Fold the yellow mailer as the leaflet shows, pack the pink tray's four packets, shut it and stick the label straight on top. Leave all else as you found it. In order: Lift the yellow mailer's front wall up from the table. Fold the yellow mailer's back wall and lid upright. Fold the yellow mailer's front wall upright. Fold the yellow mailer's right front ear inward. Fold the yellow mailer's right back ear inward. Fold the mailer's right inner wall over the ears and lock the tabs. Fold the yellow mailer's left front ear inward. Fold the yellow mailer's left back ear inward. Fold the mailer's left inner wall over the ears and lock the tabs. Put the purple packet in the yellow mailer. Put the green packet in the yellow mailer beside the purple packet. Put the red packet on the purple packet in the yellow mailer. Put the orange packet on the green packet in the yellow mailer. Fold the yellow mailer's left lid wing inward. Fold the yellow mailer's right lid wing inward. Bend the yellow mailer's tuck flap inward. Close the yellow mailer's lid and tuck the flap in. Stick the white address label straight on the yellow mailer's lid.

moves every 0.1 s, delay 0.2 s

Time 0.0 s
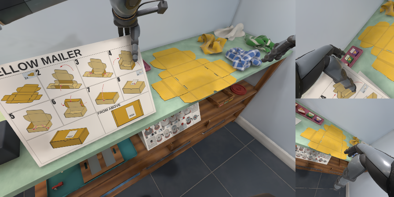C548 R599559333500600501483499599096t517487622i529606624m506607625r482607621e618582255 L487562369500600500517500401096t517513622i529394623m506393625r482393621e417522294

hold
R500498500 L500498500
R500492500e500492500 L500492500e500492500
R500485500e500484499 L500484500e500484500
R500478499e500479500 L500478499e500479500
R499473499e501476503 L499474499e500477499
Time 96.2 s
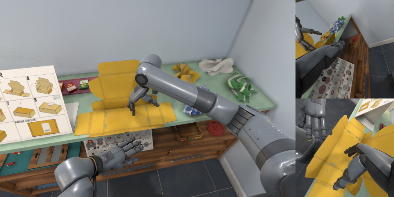C548 R497630354538593501407538497096t517487622i529607623m506607625r482607621e573591305 L473651300513598512427518434028t557397574i533357596m506347602r478356597e392604211

R500508500 L500496501
R502507500 L500499501
Rm500503500
Rm500504500
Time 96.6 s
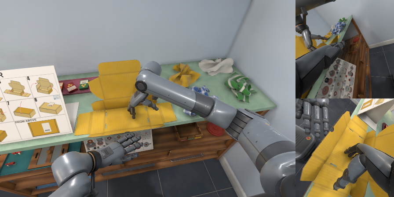C547 R497634355536593502407536497096t517487622i529607623m506605624r482607621e573592305 L473647301513598512427518434028t557397574i533357596m506347602r478356597e391604213

hold
R502506500m500505500
hold
Rm500506501 L499500502
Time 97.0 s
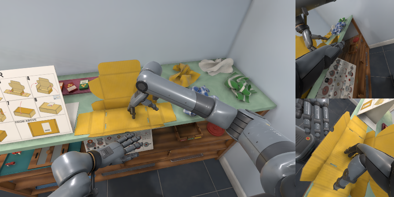C547 R497634354535594503407535497096t517487622i529607623m506605624r482607621e573592305 L473647301513598512427518434028t557397574i533357596m506347602r478356597e391604213

hold
Rm500507500
L500501501
Rm500508499
hold
Rm500509499
hold
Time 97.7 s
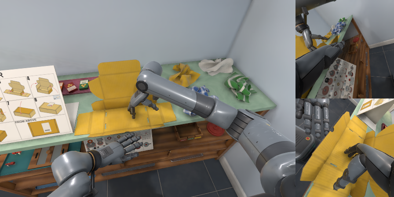C547 R497634355535594503406535497096t517487622i529607623m506605625r482607621e573592305 L473647302513598512427518434028t557397574i533357596m506347602r478356597e391604213

hold
R501508500m500510499 L501497506
R501510500 L502491512
R501511500 L502487517500499500500
Rm500511499 L500487519
L498489521
Rm500513498 L496491522499500501500
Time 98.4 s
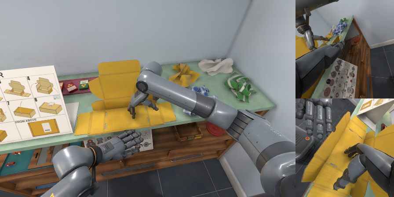C547 R496634355534594503406535497096t517487622i529607623m506604625r482607621e573592305 L474643307513598512427518434028t557397574i533357596m506347602r478356598e391605219

L496494524498500502500
Rm500514498 L495497525498499502500r500497497
L495501524498499502500r500497496
Rm500515497 L494505524497500503500
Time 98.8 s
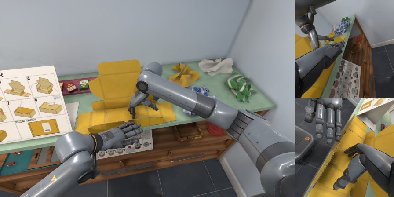C547 R497634355534594503406534497096t517487622i529607623m506604625r482607621e573592305 L473640314511599511427515434028t557397574i533357596m506347602r478358599e391606227

L496506518497500503500r500497496
Rm500516497 L498504510498499501500r500498497
Lr500499499
Ri500499500 L498502502
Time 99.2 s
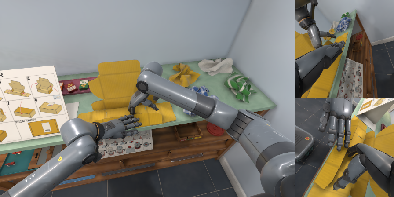C547 R497634355534594503406534497096t517487622i529607623m506605625r482607621e573592305 L471641322507599508426511434028t557397574i533357596m506347602r478355596e391605236

Rm500516497
Rm500517497
Lr500500501
Ri500501500
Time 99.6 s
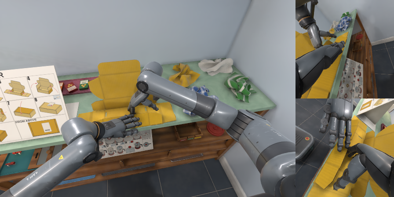C547 R497634355534594503406534497096t517487622i529605623m506605625r482607621e573592305 L471641323507599508426511433028t557397574i533357596m506347602r478355596e392606237

Rm500518496
Lr500502501
Lr500503502
Lr500501500
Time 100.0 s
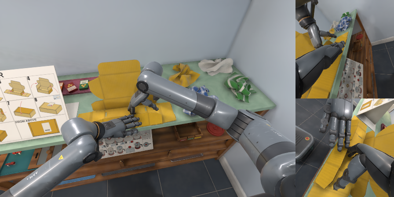C547 R497634355534594503406534497096t517487622i529607623m506606625r482607621e573592305 L471641323507599508426511433028t557397574i533357596m506347602r478355597e392606237

Ri500499500m500519496
Lr500499500
hold
Lr500501501
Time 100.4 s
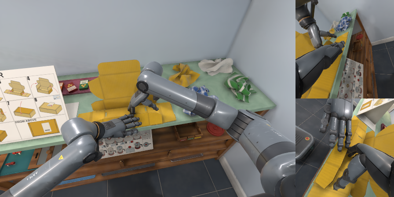C547 R497634355534594503406534497096t517487622i529605624m506606625r482607621e573592305 L471641323507599508426511433028t557397574i533357596m506347602r478355596e391606237

Lr500500499
Ri500500499m500519495
Ri500498500 Lr500501501
Ri500497501
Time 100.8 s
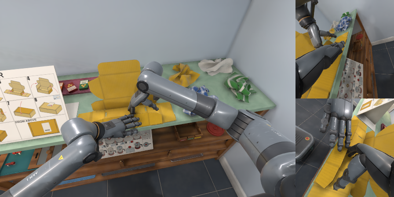C547 R497634355534594503406534497096t517487622i529605623m506606625r482607621e573592305 L471641323507599508426511433028t557397574i533357596m506347602r478355595e391606237

Ri500497501
Ri500495502 Lr500502502
Ri499495501m500520495 Lr500502503
Ri499495501
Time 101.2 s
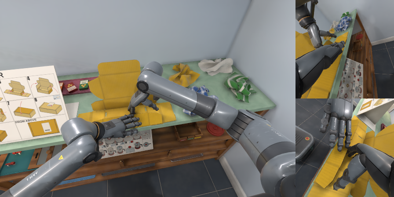C547 R497634355534594503406534497096t517487622i529601624m506606625r482607621e573592305 L471641323507599508426511433028t557397574i533357596m506347602r478355596e391606237

Ri500496501
Ri500497501
Ri500497501
hold
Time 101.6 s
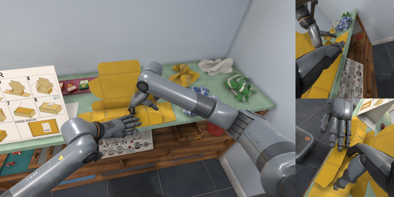C547 R497634355534594503406534497096t517487622i528597625m506606625r482607621e573592305 L471641323507599508426511433028t557397574i533357596m506347602r478355597e391606237

hold
Rm500521494
hold
hold
Ri500501500
hold
hold
Rm500521494
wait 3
Ri500501500
hold
Ri500501499
Ri500501499 Lr500502501
Rm500522493
Ri500500501 Lr500502502
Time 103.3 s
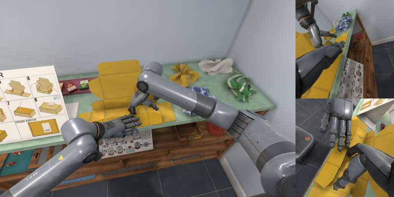C547 R497634355534594503406534497096t517487622i528597626m506607625r482607621e573592305 L471641323507599508426511433028t557397574i533357596m506347602r478355597e391606237

Ri500498501m500521494 Lr500502502
Ri500498500
Ri500500499 Lr501503503
Lr500502502
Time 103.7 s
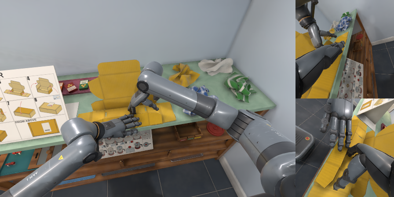C547 R497634355534594503406534497096t517487622i528598626m506607624r482607621e573592305 L471641323507599508426511433028t557397574i533357596m506347602r478355596e391606236

Ri500501500
Ri500499501 Lr500501502
hold
hold
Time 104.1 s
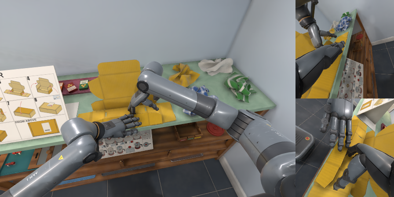C547 R497634355534594503406534497096t517487622i528597625m506607624r482607621e573592305 L471641323507599508426511433028t557397574i533357596m506347602r478355596e391606236

Ri500501499 Lr501503504
Ri500502499m500521495
Lr501504504
Ri500500501
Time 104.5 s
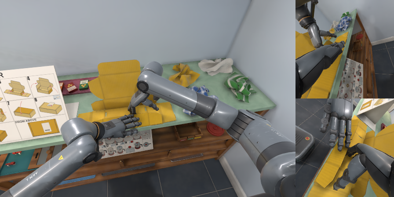C547 R497634355534594503406535497096t517487622i528597625m506607624r482607621e573592305 L471641323507599508426511433028t557397574i533357596m506347602r478355596e391606236

Ri500498501
Ri500499500
Ri500501499 Lr501504505
Ri500503499m500521494
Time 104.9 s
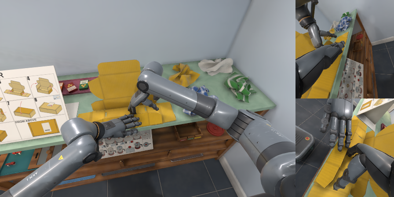C547 R497634355534594503406534497096t517487622i528596626m506607625r482607621e573592305 L471641323507599508426511433028t557397574i533357596m506347602r478356596e391606236

Ri500501500
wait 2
Ri500501499 Lr501503504
hold
Ri500501500m500520494 Lr501503503
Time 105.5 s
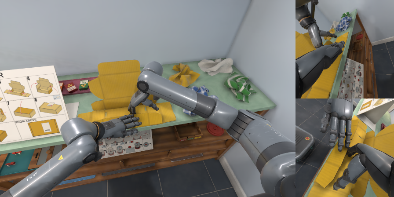C547 R497634355534594503406534497096t517487622i528598625m506607625r482607621e573592305 L471641323507599508426511433028t557397574i533357596m506347602r478356597e391606236

Ri500501500 L498505502
L498506502
Ri500498500 L498507502498499501500
Ri500497500
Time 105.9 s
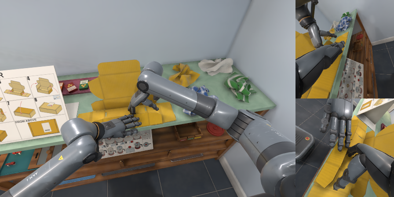C547 R497634355534594503406534497096t517487622i528599625m506607624r482607621e573592305 L471641323508599508426511433028t557397574i533357596m506347602r478355596e391606236

Ri500497501 Lr501505505
Ri500498501 L499504500r501505506
Ri500498501 L500500492499500499500r501506506
L502497483500500497500r501506507
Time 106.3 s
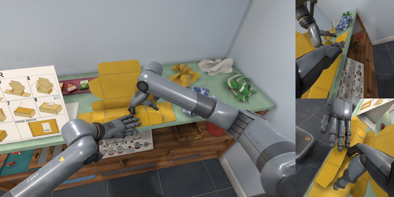C547 R497634355534594503406534497096t517487622i528597626m506607624r482607621e573592305 L471641323507599509427511433028t557397574i533357596m506347602r478354595e392606236

Ri501506499 L505499475502499496500
R499510500i501510497 L506505470502499496500r501503503
R500504500i501509497 L505511470r500501501
R500497500 L504514474r500496496
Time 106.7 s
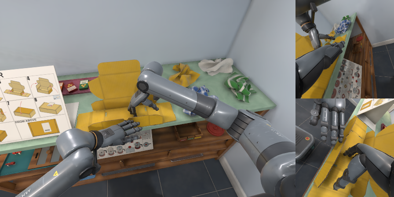C547 R497634355534594503406534497096t517487622i528599626m506607624r482607621e573592305 L472641314511599512428516433028t557397574i533357596m506347602r479360601e391606228

R499491500 L503510482
R500486500m500502500 L503502489499501501500r500496496
R501485499m500486504 L502495495498500502500
R502489499m500482505 L502492498498500502500
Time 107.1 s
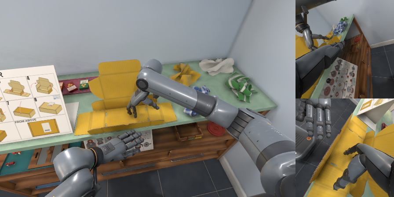C548 R498631354537593502407537497096t517487622i529602625m506627619r482607621e574591305 L474645303512599512428517433028t557397574i533357596m506347602r478357598e392605215

R502491500m500485503 L502491500498500502500
R501491500 L501492500497500503500e502504508
R501491499 L501491499497500503500e503504508
R500491499 L504489501499501502500e524521497
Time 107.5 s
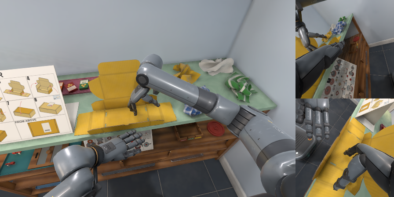C548 R498626354537593502407537497096t517487622i529602625m506608624r482607621e574590306 L475642302509599509427513433028t557397574i533357596m506347602r478356597e392605217

R500490499 L505488502500501503500e563542480
R501490499 L500491499497500503500e591546472
R502490500 L497492497496499503500e576529482
R501492500 L498493497496499503500e545514497
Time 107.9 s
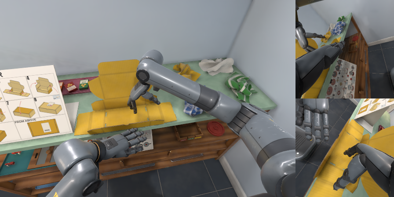C548 R498622353537593502407537497096t517487622i529602625m506607624r482607621e574588307 L476637302506600507426509433028t557397574i533357596m506347602r478356597e405615214

R502491499499500501500 L499489500496498504500e525509511
R507489495499501504500 L501481504494495506500e517509528
R518489488500501508500 L505472509490491508500e511508551
R533493480500502515500 L507465516486485511500e502501578
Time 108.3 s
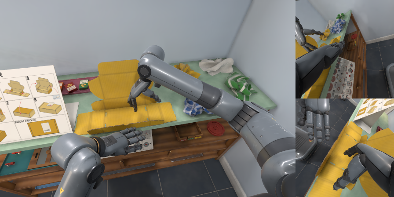C548 R499618353536593501407536497096t517487622i529602625m506607624r482607621e575587307 L475632301501600500428501431028t557397574i533357596m506347602r478356597e428623211

R545498473499503520500 L507465523485479512500e495492589
R549502470499503521500 L504474530490473507500e490485572
R546505470499502520500 L501486534496470501500e492486546
R540511469499499518500 L498495536499468498500e494488532
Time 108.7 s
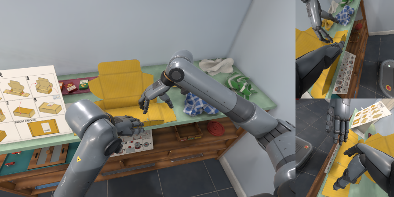C548 R515616341509600501400509500096t517487622i529602625m506607624r482607621e597593286 L477618310489597479454476414028t557397574i533357596m506347602r478356597e428622246

R533519469498497516500 L498499537500468498500e494487528
R526527472498494512500 L498501538501468498500e499488525
R518529477499493508500 L499502534501471499500e501489522
R509519487 L500502521500482499500e498492515
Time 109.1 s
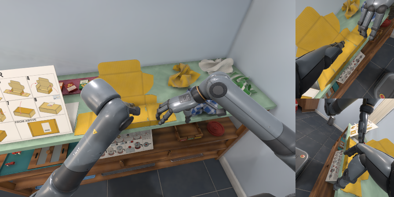C548 R528621330487599500401487497096t517487622i529602625m506607624r482607621e608596266 L477616324500597475493475403028t557397574i533357596m506347602r478356597e427618258

L499500509501493499500e495495507
hold
hold
L500501499500500500500
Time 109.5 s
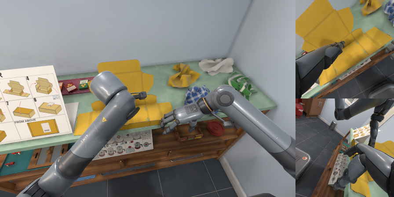C548 R531628325482598499402482492096t517487622i529602625m506607624r482607621e609597256 L477616332507597477515476404028t557397574i533357596m506347602r478356597e427614265

hold
hold
L500500500
hold
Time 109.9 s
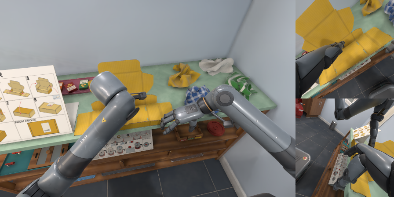C548 R531628325483598499402483492096t517487622i529602625m506607624r482607621e609597256 L477616332507597477515476404028t557397574i533357596m506347602r478356597e426614264

L500500499
hold
hold
hold
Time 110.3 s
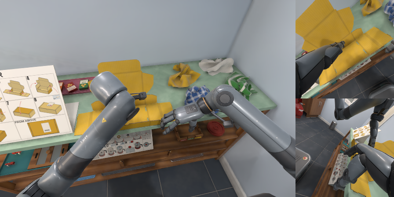C548 R531628325483598499402483492096t517487622i529602625m506607624r482607621e609597256 L477616332507597477515476404028t557397574i533357596m506347602r478356597e427614264

Lt502501500i500501501
Lt516514508i499507508m500504504r500501501
Lt523541526i498516516m500514512r501508508
Lt506570542i497529523m500527518r502516514
Lt466588542i497529519m500536517r503528519
Lt441577524m500525510r503528515
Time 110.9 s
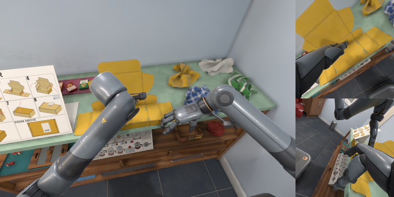C548 R531628325483598499402483492096t517487622i529602625m506607624r482607621e609597256 L477616332507597477515476404042t577421590i532368608m506357610r479361602e427614264

Lt451549506i499509504m500516504r502519509
Lt477523497m500509501r501509504
Lt489509497m500506501
L500503499t495494501i499508502m500506501r500505500
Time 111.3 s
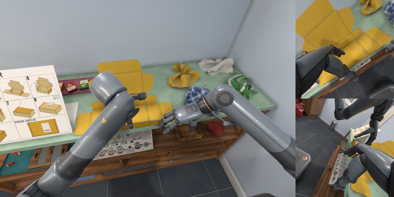C548 R531628325483598499402483492096t517487622i529602625m506607624r482607621e609597256 L477616332507597477515476404096t527504625i529393623m506387624r482389620e427614264

L501517497503500500500t496490501i499509501m500509500r501510500
L501531495505500501500i499508501m500512500r501511500
L501537493506500501500t499495500i500505500m500505500r500505500
L500536493506500501500t500498500i500504500m500505500r500505500
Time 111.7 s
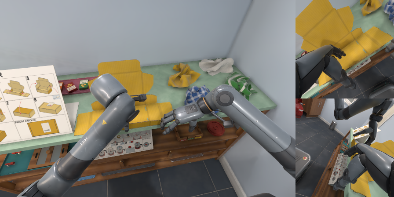C548 R531628325483598499402483492096t517487622i529602625m506607624r482607621e609597256 L477619331507597478515477404091t517506624i528401625m506397625r482397621e425615262

L501527493504500501500t500496500m500501500
L502517491503499500500t500490501i500505501m500503500
L503508486t500498500i500501500m500501500
L504503480t500503500i500499500m500502500
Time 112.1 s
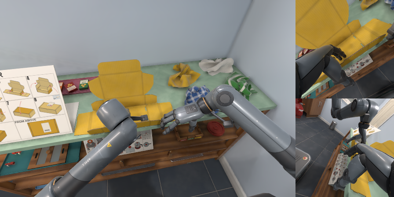C548 R531628325483598499402483492096t517487622i529602625m506607624r482607621e609597256 L478634329505599486515485402078t517500624i528407625m506405624r483405621e421619252

L505500478m500501500
L504500480499499500500e497501491
L504500485
L501500491500500500500
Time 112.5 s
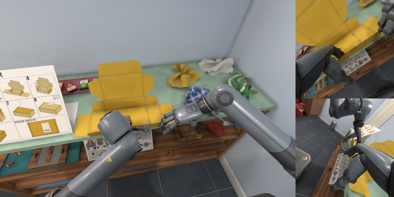C548 R531628325483598499402483492096t517487622i529602625m506607624r482607621e609597256 L479636321506599488516487402076t517499624i528406625m506406624r483406621e420620246

L494500500500504500500
L487500509500509500500
L479500518500515499500
L474500522500517499500
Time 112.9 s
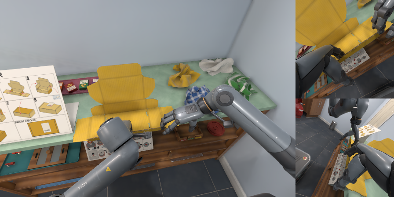C548 R531628325483598499402483492096t517487622i529602625m506607624r482607621e609597256 L479636318505599487514487402077t517500624i528406625m506406625r483406621e418620243

L480501517500512499500
L489502510500507499500
L495506505
L499509503
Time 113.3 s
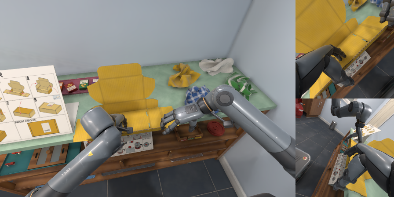C548 R531628325483598499402483492096t517487622i529602625m506607624r482607621e610597256 L471636325504599486494486401077t517500624i528406625m506406625r483406621e410616244

L500507501
hold
R500500500
Lm500498501
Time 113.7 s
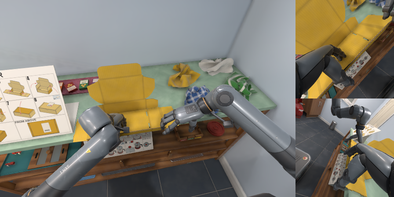C548 R531628325483598499402483492096t517487622i529603625m506607624r482607621e609597256 L469638327504599486491487401076t517500624i528406625m506408624r483406621e409616244

hold
Rt505502501i501506498 L500503499499500500500m500497501
Rt533523503i502514494m500507499r500503499
Rt556553491i503530483m500522495r499512496
Rt553579470i504532477m500537484r498524488 Lm500497501
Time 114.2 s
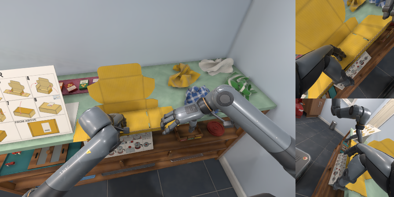C548 R531628325483598499402483492096t527492623i529608623m506609624r482607621e609597256 L469638327504599487491487401077t517500624i528406625m506408624r483406621e409616244

Rt518588455i503523480m500535480r497527484 Lm500496501
Rt485568461i501509491r498519487
Ri501505495m500509491r499510492
Rt485513494i500501499m500502498
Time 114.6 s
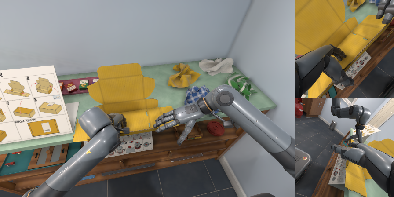C548 R531628325483598499402483492039t576589581i533639600m506649605r479636606e609597256 L469638327504599487491487401077t517500624i528406625m506408625r483406621e409616244

Rt495498505i499493507m500476517r501492506
Rt493489513i498484514m500421519r505447519 Lm500495501
Rt486483516i498479516m500394481r508406494
Rt478481513i498479514m500420443r507414453
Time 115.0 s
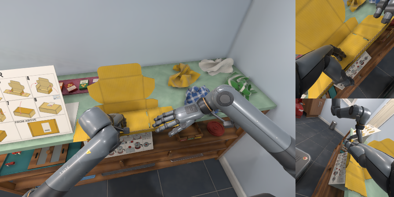C548 R531628325483598499402483492021t560599578i533637603m506637615r479633608e609597256 L469638327504599487491487401077t517500624i528406625m506408625r483406621e409616244

Rt482488507i498485508r503454440 Lm500495500
Rt489494501i499490505r500491461
Rt497496502m500501493 Lm500494500
Rt498497502i500498501
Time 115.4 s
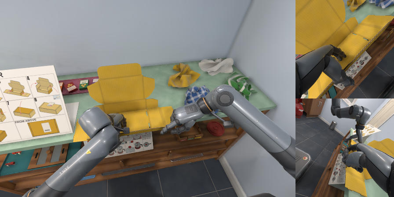C548 R531628325483598499402483492000t537580593i530612620m506540567r487537563e609597256 L469638327504599487491487401077t517500624i528406625m506407625r483406621e409616244

R497512503500499500500 L500505500
R492533506t499499500 L500508500
R492539509 L500509501
R496528510
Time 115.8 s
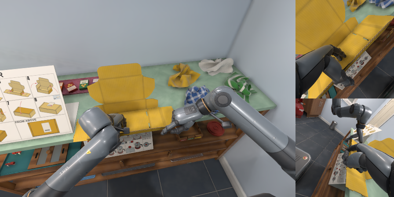C547 R529634326483598499402483491000t535578595i529610621m506541565r487537560e608599257 L469639327504599488491488401077t517500624i528406625m506407624r483406621e409616244

R501514515 Lm500493501
R505504522 Lm500492501
R504497527500500499500 Lm500491502
R498492529500500498500
